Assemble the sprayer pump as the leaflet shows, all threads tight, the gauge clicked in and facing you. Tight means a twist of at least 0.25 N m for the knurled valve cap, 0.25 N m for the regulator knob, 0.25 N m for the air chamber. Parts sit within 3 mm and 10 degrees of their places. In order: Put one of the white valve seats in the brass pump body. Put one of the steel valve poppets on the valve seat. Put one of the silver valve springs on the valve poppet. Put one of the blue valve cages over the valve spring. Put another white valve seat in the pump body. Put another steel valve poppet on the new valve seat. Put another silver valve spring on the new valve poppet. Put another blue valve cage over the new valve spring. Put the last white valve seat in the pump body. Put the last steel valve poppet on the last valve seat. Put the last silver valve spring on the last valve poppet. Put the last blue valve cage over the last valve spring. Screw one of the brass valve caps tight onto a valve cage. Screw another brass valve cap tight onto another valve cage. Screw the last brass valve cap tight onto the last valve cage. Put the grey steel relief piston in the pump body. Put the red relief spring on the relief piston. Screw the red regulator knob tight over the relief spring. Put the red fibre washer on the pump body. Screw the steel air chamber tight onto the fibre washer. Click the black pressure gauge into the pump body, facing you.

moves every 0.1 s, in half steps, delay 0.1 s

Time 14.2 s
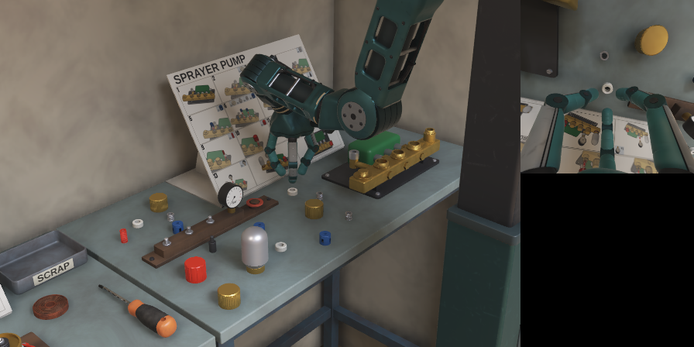C526 R506659592500600500413500451031t500476652i521512653m479512653e537603537

R498516499
R500532497
R500538497
R501538498t500503500i497498500m503498500
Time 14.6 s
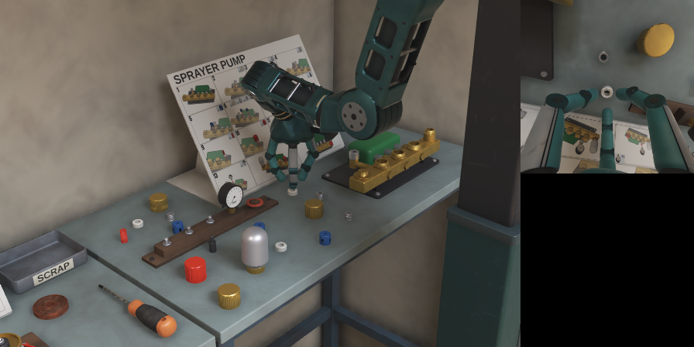C526 R506664592500600500413500451031t500476652i521512653m479512653e537604537

R500528500t500505500i495497500m505497500
R500516500t500505500
Rt500505500i495497500m505497500
R500502500t500505500i495497500m505497500
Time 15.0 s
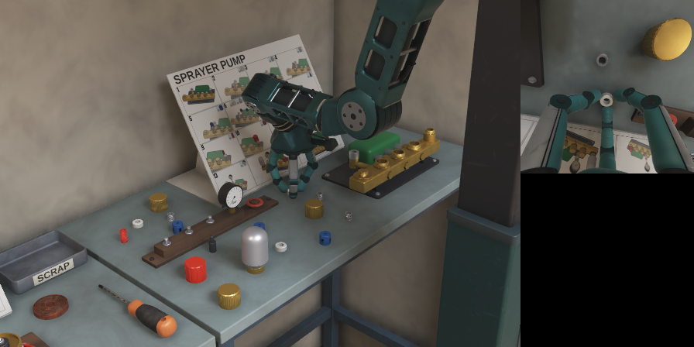C526 R506668592500600500413499451021t500481652i516509653m484509653e537603537

Rt500505500i495497500m505497500
Rt500502499i496498498m504498498
Rt500504498i493496496m507496496
Rt500504497
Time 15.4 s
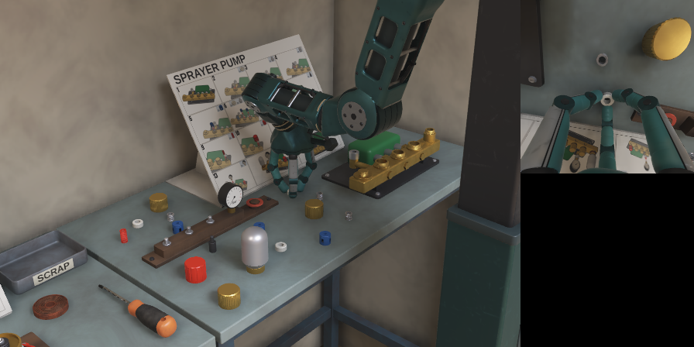C526 R506668592499600500413499451018t500482653i515509653m485509653e537603537

hold
Ri494497497m506497497
hold
hold
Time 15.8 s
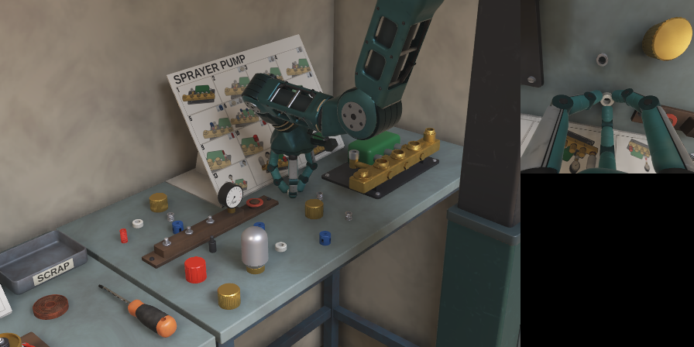C526 R506669592499600500413499451018t500483652i515508653m485509653e537603537

R503486500
R507470501501498498500
R520458504501494498500
R539454506498488499500
